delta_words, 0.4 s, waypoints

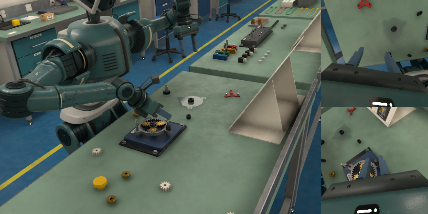R -18 557 1006, 61 69 40, 55 -1 -83, 24. L 103 479 1445, 13 98 -16, -79 0 -62, 61. Base. Camera 669, -3 46 89, 100 6 0

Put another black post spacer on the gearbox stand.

R up 40 near 1 L right 0
